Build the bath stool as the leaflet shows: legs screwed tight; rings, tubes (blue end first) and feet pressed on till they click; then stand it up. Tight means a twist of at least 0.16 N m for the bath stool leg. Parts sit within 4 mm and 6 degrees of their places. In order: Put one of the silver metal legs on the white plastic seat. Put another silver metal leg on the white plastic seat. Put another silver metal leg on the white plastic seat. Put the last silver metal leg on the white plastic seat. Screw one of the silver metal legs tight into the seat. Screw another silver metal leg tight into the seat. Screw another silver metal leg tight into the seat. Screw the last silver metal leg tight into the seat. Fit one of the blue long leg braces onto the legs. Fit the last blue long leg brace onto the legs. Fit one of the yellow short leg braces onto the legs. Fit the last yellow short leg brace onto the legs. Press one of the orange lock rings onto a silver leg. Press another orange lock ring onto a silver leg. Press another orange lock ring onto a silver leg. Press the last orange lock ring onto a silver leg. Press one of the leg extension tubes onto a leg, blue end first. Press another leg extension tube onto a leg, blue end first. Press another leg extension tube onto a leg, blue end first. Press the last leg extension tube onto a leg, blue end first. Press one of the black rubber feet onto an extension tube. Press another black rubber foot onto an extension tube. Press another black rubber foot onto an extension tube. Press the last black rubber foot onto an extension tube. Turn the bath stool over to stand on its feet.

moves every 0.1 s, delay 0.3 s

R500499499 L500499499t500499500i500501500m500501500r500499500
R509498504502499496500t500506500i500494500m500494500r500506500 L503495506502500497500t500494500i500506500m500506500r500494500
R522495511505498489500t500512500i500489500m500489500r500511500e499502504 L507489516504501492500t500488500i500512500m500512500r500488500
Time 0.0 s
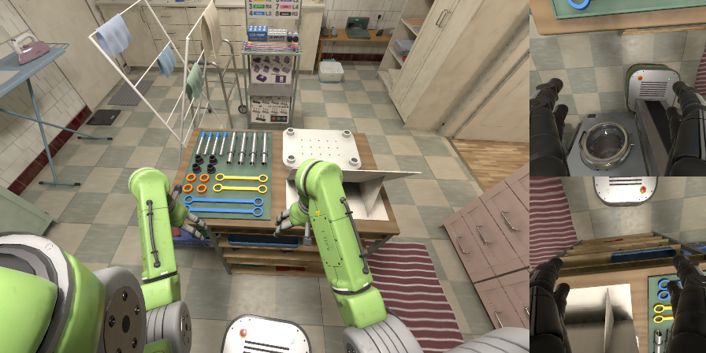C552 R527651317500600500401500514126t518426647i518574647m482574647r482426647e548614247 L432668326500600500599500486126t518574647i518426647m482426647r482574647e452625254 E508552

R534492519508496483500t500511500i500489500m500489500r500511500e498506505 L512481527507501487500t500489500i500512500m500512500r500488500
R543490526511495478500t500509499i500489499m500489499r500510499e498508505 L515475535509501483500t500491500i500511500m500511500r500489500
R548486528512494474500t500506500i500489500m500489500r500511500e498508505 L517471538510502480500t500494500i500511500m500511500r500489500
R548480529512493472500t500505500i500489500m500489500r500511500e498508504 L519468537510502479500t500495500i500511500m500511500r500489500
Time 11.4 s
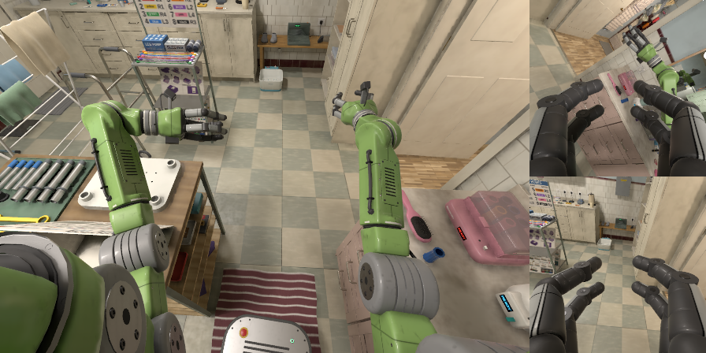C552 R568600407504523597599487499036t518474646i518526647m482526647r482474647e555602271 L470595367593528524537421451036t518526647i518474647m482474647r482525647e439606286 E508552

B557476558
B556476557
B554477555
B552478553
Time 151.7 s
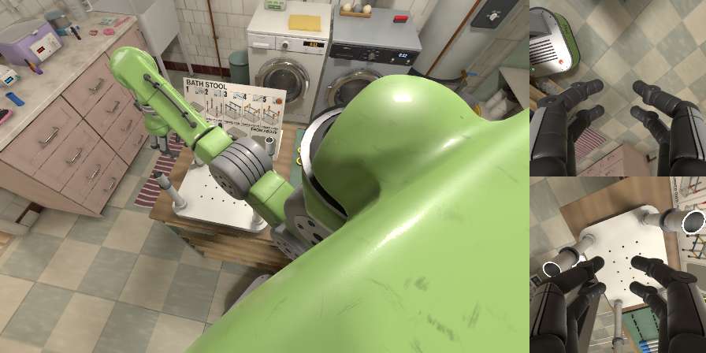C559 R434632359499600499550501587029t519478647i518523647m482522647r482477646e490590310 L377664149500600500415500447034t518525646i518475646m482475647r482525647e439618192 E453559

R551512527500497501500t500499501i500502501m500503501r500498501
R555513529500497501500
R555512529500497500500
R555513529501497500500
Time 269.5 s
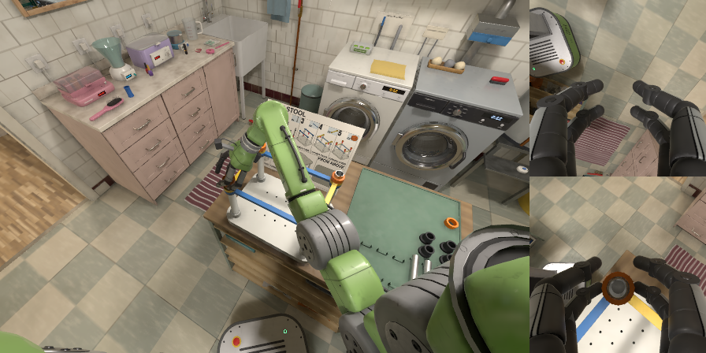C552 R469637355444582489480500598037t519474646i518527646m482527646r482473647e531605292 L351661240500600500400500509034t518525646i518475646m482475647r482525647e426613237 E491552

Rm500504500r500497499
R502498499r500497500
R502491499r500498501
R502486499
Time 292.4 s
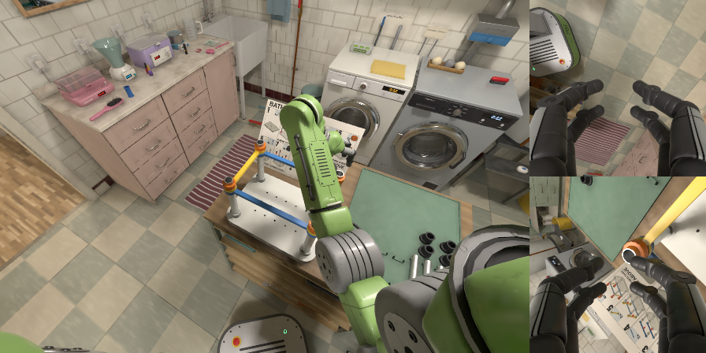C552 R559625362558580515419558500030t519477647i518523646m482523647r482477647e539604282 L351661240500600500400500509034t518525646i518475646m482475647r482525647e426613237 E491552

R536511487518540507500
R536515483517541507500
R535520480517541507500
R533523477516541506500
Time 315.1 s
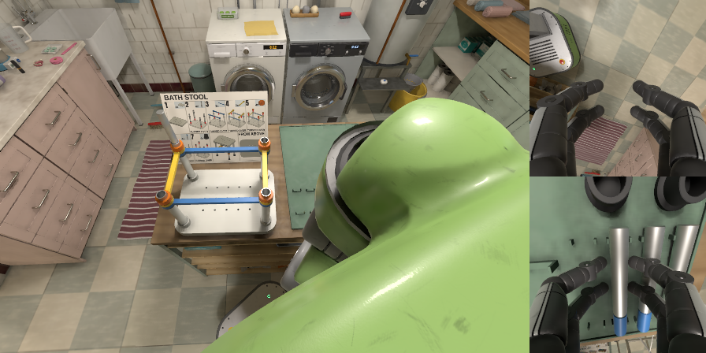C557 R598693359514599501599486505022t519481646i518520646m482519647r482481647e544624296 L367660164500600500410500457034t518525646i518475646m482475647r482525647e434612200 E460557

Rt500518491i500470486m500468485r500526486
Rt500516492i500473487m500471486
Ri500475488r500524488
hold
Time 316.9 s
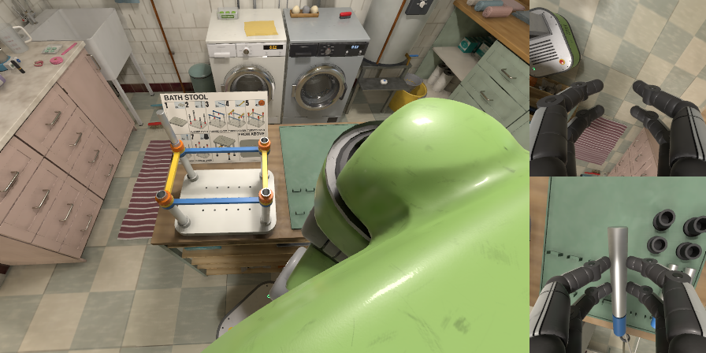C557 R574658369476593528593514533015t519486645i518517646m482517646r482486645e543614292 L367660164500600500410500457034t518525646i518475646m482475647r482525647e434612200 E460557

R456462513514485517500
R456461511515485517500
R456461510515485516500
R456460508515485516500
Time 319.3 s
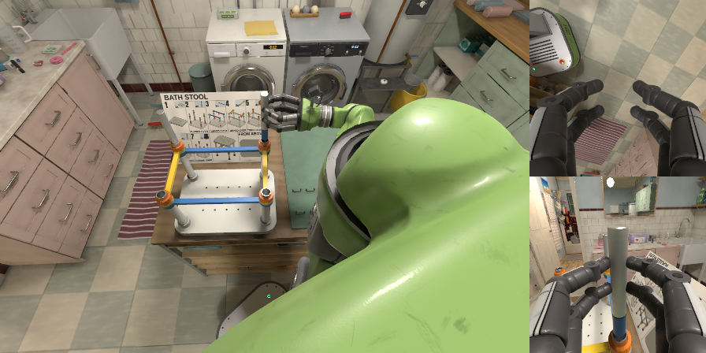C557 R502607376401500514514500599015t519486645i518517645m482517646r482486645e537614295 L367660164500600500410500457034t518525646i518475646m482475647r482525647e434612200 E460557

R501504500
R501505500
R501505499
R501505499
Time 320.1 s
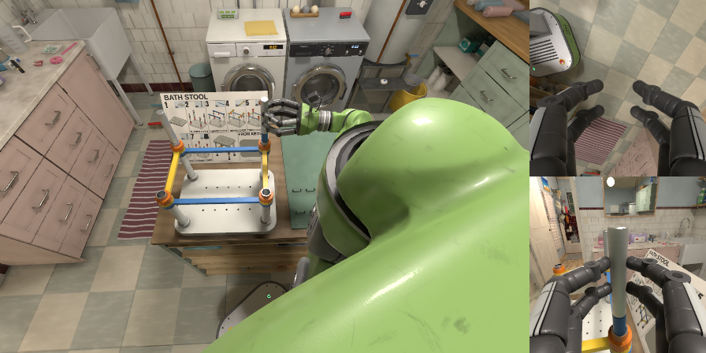C557 R502611376401500514514499599015t519486645i518517646m482517646r482486646e537615295 L367660164500600500410500457034t518525646i518475646m482475647r482525647e434612199 E460557

R500523499
R501525500
R501522500
R501519499
R500518498
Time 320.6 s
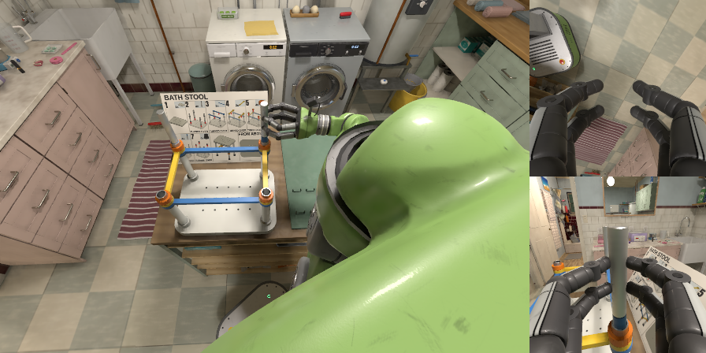C557 R502617376401500514514499599015t519486645i518517646m482517646r482486645e537617295 L367660164500600500410500457034t518525646i518475646m482475647r482525647e434612200 E460557

R500518499
R500515500
R498505500t499514493i500474487m500472486r500524487
R495494500t499508496i500481491m500479490r500518491
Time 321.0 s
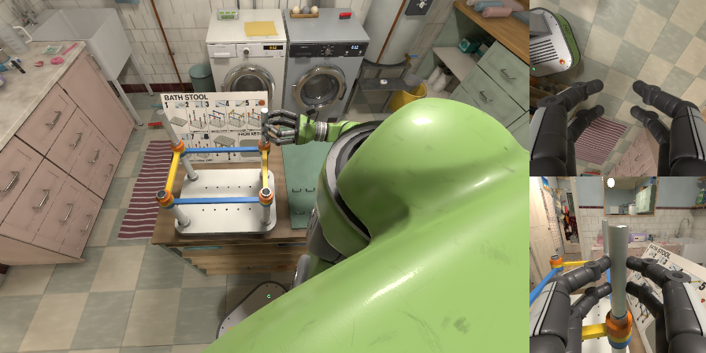C557 R502622377401499514514498599014t520487645i518517646m482516646r482486645e537619297 L367660164500600500410500457034t518525646i518475646m482475647r482525647e434612201 E460557

R495488499t499502499i500488495m500486494r500513494
R495484499t500498501i500495498m500492497r500506497
Rt500495502i500499500m500496499r500502499
hold
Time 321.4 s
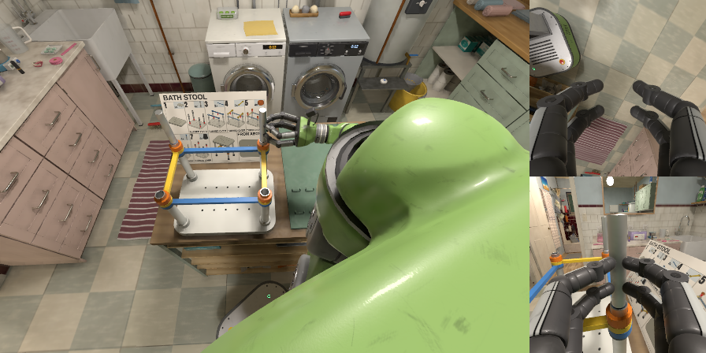C557 R502623375401500514514500599006t519491643i518513644m482513645r482488645e536618294 L367659164500600500410500457034t518525646i518475646m482475647r482525647e433612199 E460557

R499496497t500497501m500497499
hold
R497497497r500499500
hold
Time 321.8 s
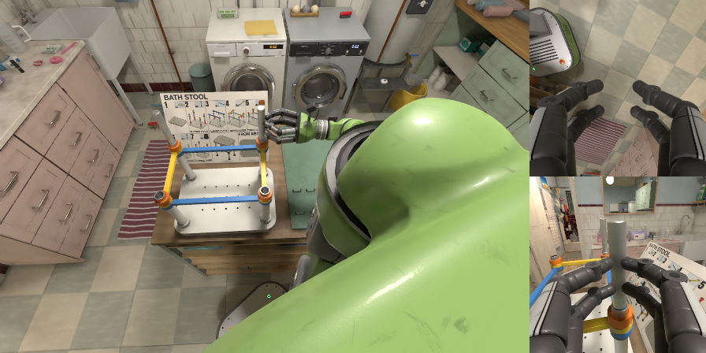C557 R502619376401500514514500599009t519487644i518512644m482513645r482490643e537617294 L367659164500600500410500457034t518525646i518475646m482475647r482525647e434612199 E460557

hold
R496502497
R497506497
R496506496t500498501i500501500m500498499r500497501
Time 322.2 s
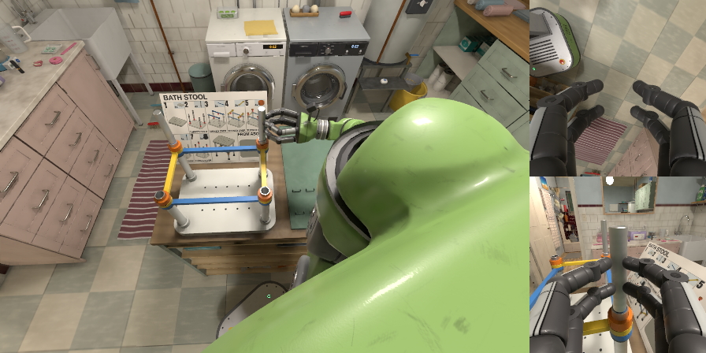C557 R502619376401500515515500599011t518487645i518513645m482514645r482489644e537617294 L367659164500600499410500457034t518525646i518475646m482475647r482525647e433612199 E460557

Rt500493502i500505501m500504501r500492503
Rt500490502i500508501m500508501r500488503
Ri500508501m500508501
Ri500507501m500507501
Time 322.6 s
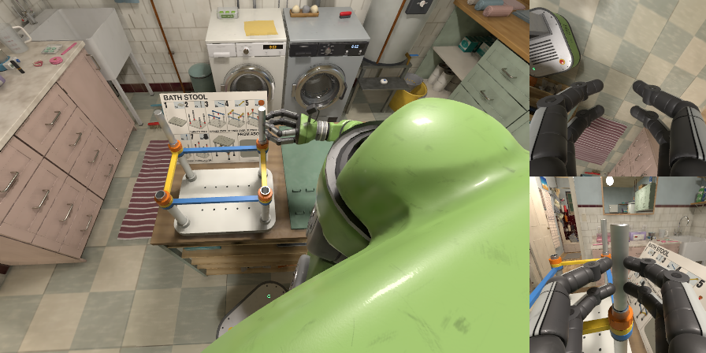C557 R502621376401500515515499599013t518486645i518515645m482515645r482489644e537618295 L367659164500600500410500457034t518525646i518475646m482475647r482525647e433612199 E460557

Rm500505501
hold
Ri500500501m500501500r500499500
Ri500499500m500498500
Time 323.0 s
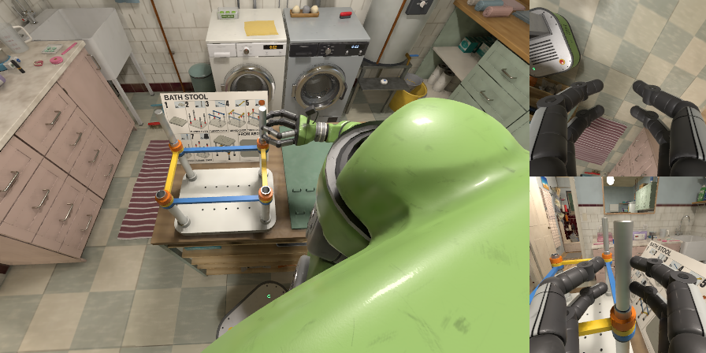C557 R502621376401500514514499599031t518477647i518524646m482523646r482478647e537618295 L367660164500600500410500457034t518525646i518475646m482475647r482525647e434612200 E460557

R501499500i500498500
R501498500
R503496499
R514491497
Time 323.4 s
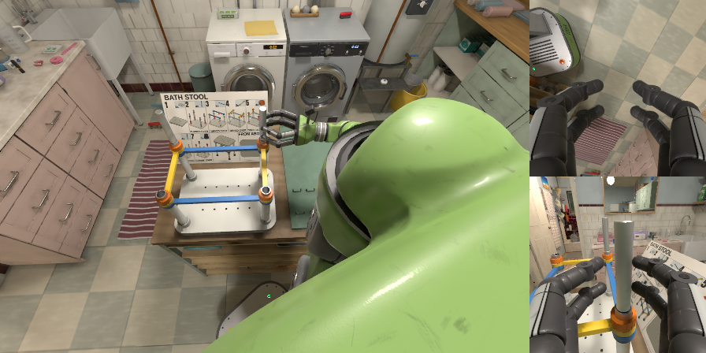C557 R502621375401500514514499599033t518476647i518525647m482525647r482477647e537618295 L367660164500600500410500457034t518525646i518475646m482475647r482525647e434612200 E460557

R526488496499500499500t500501500i500499500m500498500r500501500
R534490496495503494500i500499500m500499500
R539497496490506489500
R545511495483509484500
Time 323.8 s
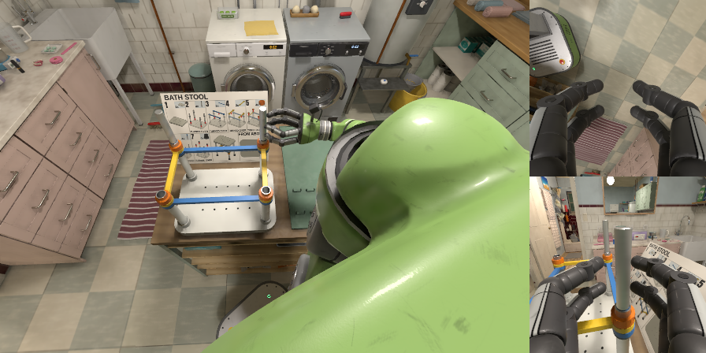C557 R506619375401500514514499599031t518476647i518524647m482524647r482476647e538617295 L367660164500600500410500457034t518525646i518475646m482475647r482525647e434612199 E460557

R549523495478512480500
R550531496477514478500
R550535496478515478500
R549537496479515478500
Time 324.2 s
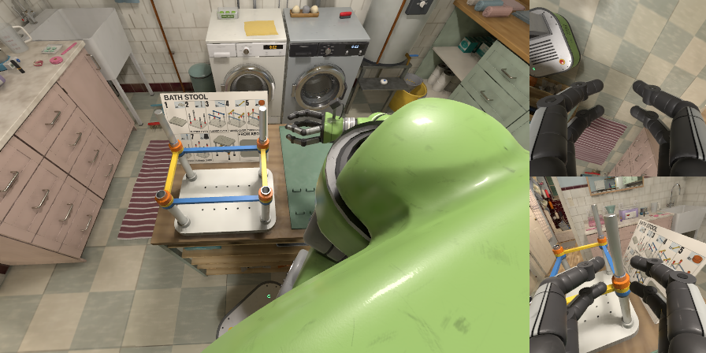C557 R524621373405522523526515595030t518477647i518523647m482523647r482477647e542613295 L367660164500600500410500457034t518525646i518475646m482475647r482525647e434612200 E460557

R549537495480516478500
R550537494481517478500
R550536493482518478500
R550535492483518478500
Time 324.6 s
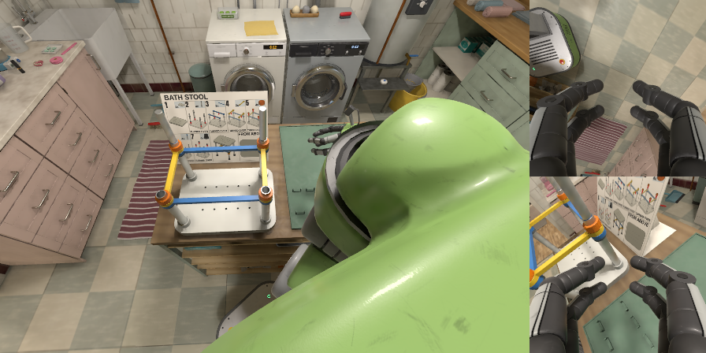C557 R545637372424558529553531579030t519477647i518523647m482523647r482477647e545611294 L367660164500600500410500457034t518525646i518475646m482475647r482525647e434612200 E460557

R551533491484519478500
R552532490484519478500
R551531490485519478500
R548528490487517478500
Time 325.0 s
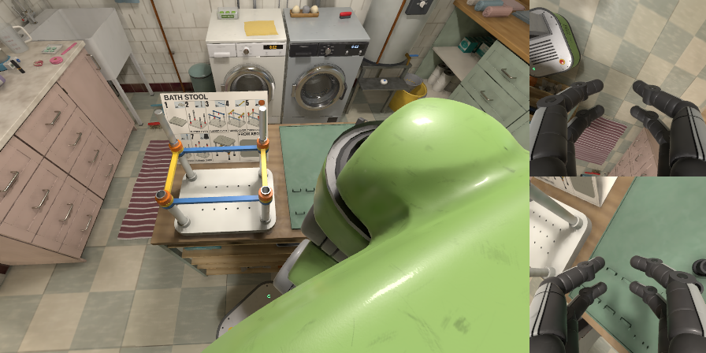C557 R571656368457587525583527549029t518478647i518523647m482523647r482477647e548615296 L367660164500600500410500457034t518525646i518475646m482475647r482525647e434612200 E460557

R544524490489515479500
R538520491491514482500
R532517492492512484500
R529515493493510486500
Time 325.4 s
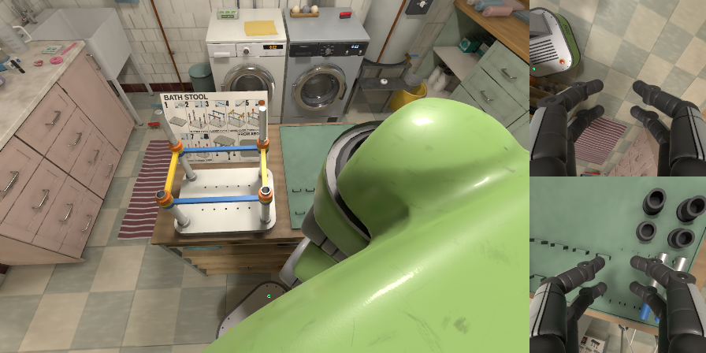C557 R591667364486598514596510525029t519478647i518523647m482523647r482477647e549618297 L367659164500600500410500457034t518525646i518475646m482475647r482525647e433612199 E460557

R525512494494508487500
R515507496497505492500
R505503499
hold
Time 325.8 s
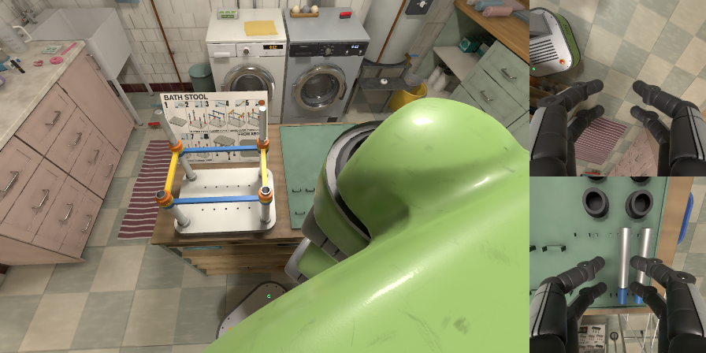C557 R607675360511599502599489506029t518478647i518523647m482523647r482477647e551623300 L367659164500600500410500457034t518525646i518475646m482475647r482525647e433612200 E460557

R499500500500500499500
hold
R500502500
R500513500
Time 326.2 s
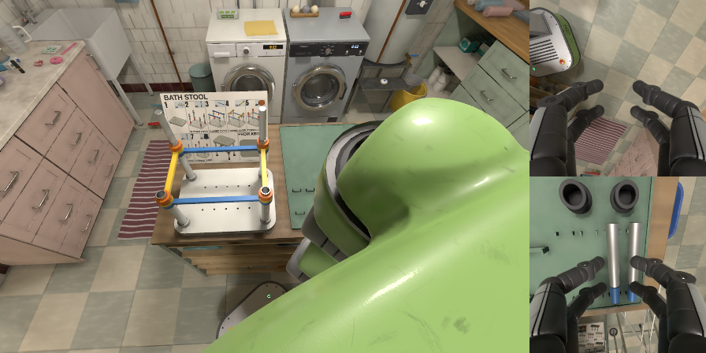C557 R608676359513599501599487505029t518478647i518523647m482523647r482477647e551623300 L367659164500600500410500457034t518525646i518475646m482475647r482525647e433612199 E460557

R499524500
R499528500500500499500
R499527500
R499525499
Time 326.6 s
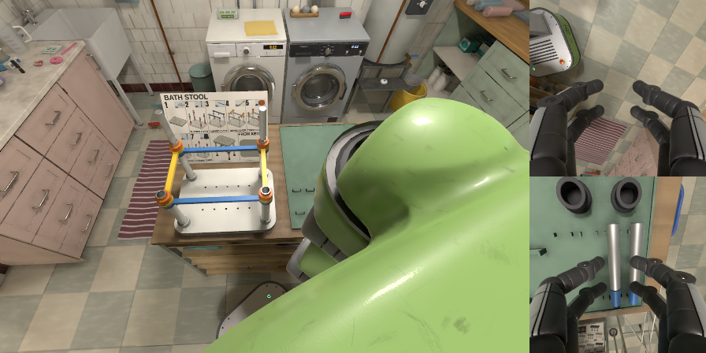C557 R608680360514599501599486505029t519478647i518523647m482523647r482477647e551624300 L367660164500600500410500457034t518525646i518475646m482475647r482525647e434612200 E460557

R500521499
R500512499
hold
R500500500
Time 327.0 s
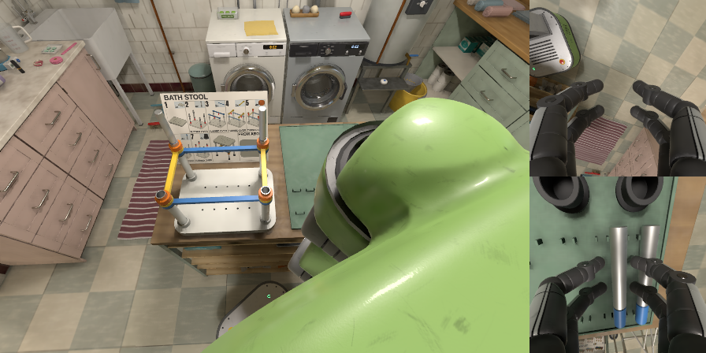C557 R607691359514599500599486505029t518478647i518523647m482523647r482477647e550627300 L367659164500600500410500457034t518525646i518475646m482475647r482525647e433612199 E460557

Rt500503500i500497500m500496500r500503500
Rt500505500i500495500m500494500r500505500
Rt500505500i500495500r500505500
Rt500505500i500495500m500499500r500505500
Rt500502499i500496499m500495498r500503499
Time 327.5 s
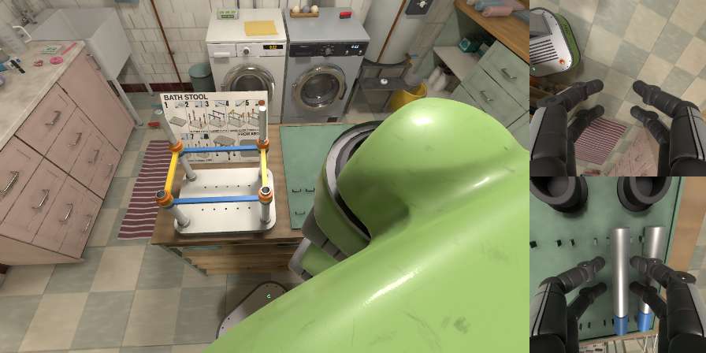C557 R607693360515599501599485505029t519478647i518523647m482522647r482478647e550628300 L367659164500600500410500457034t518525646i518475646m482475647r482525647e434612200 E460557

Rt500509496i500484494m500483493r500514494
Rt500515492i500475488m500474488r500522489
Rt500517492i500472486m500471486r500525488
Rt500519491i500470484m500469484r500527486
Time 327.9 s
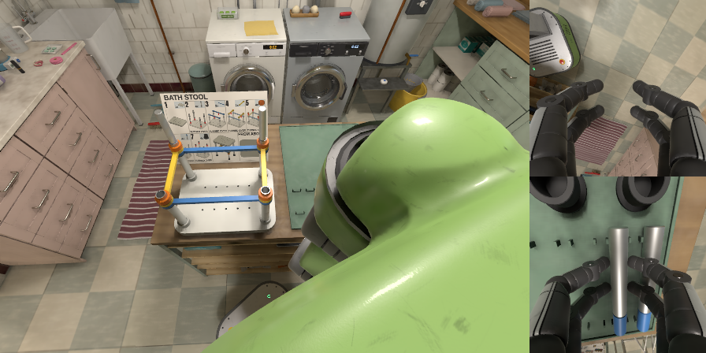C557 R607693360515599501599485505019t519484647i518519647m482519647r482483647e550628300 L367659164500600500410500457034t518525646i518475646m482475647r482525647e433612200 E460557

Rt500521490i500467483m500466482r500530484
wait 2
R498483500t500520490i500468483m500467482r500529485
R496466501501499501500
R488456505503495504500t500519490m500468483r500528485
R479456509504491507500t500519491i500469484
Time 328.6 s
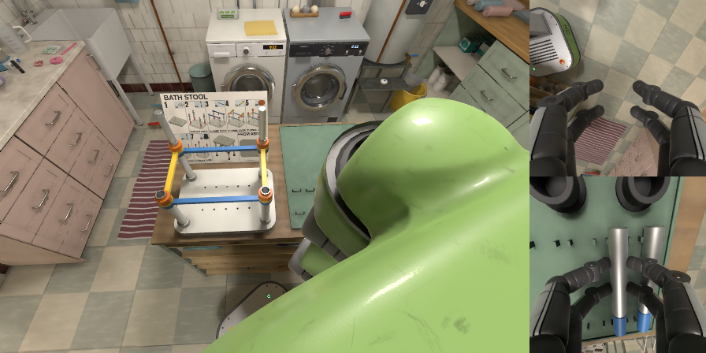C557 R607693359515599500599485505015t519486645i518517646m482517646r482486645e550628299 L367659164500600500410500457034t518525646i518475646m482475647r482525647e433612199 E460557

R470457514505487510500
R462460518506485511500
R457465521506485512500
R454469522505486512500
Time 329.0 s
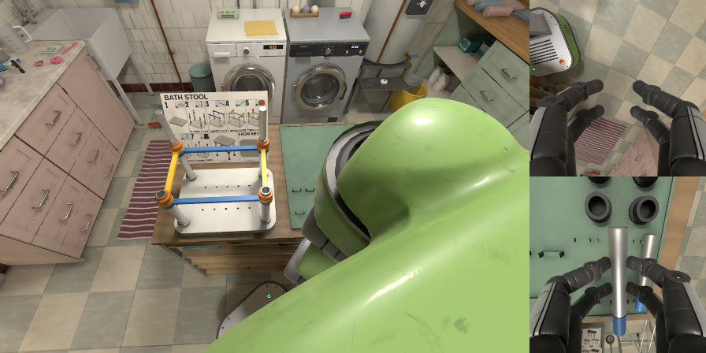C557 R601675363508599507599491514015t519486645i518517646m482517646r482486645e549624299 L367660164500600500410500457034t518525646i518475646m482475647r482525647e434612200 E460557

R452471523505486511500
R451472522505486511500
R450473521504486511500
R450474521504486511500
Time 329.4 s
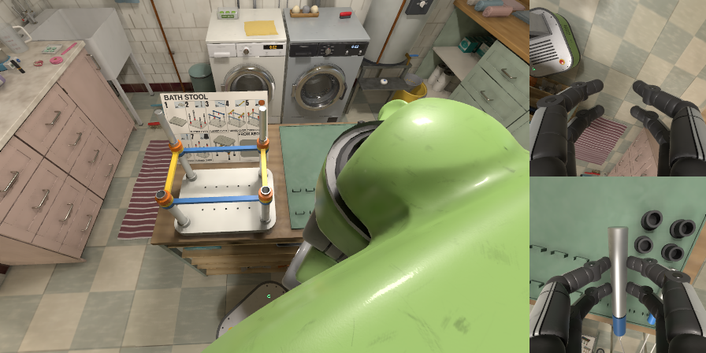C557 R581660372490598515594504535015t519486645i518517646m482517646r482486645e547617300 L367659164500600500410500457034t518525646i518475646m482475647r482525647e434612200 E460557

R450475521504486511500i500470485m500469484r500527486
R449475521504486511500
R448475521504487511500
R448475519504487511500
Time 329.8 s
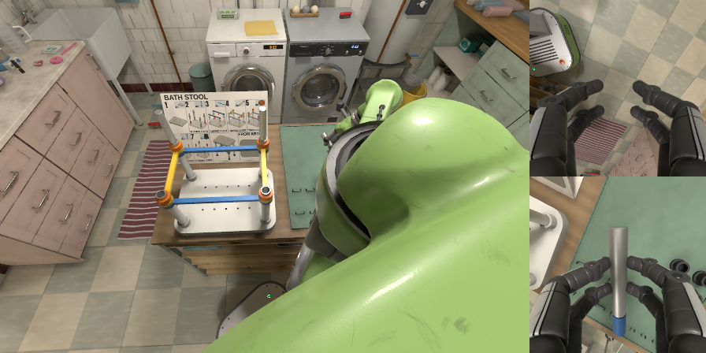C557 R559649382472594518583515554015t519486645i518517646m482517646r482486645e544610303 L367660164500600500410500457034t518525646i518475646m482475647r482525647e434612200 E460557

R448475518504486512500
R448475517504486512500
R448474515504486511500
R447474513504485511500
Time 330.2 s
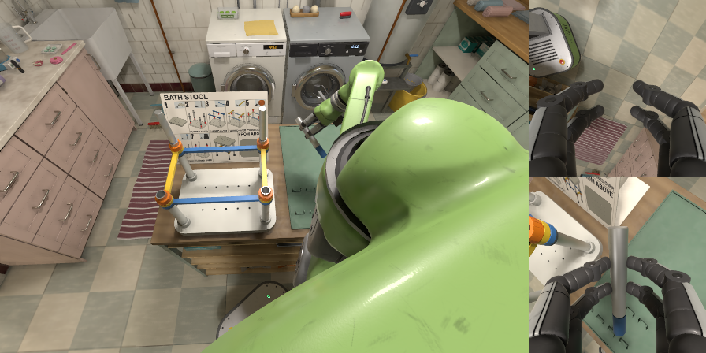C557 R536638391455588515568523570015t519486645i518517646m482517646r482486645e542604310 L367659164500600500410500457034t518525646i518475646m482475647r482525647e434612199 E460557

R446474511504485512500
R446474508504485512500
R446473504503485513500
R446474498503485513500
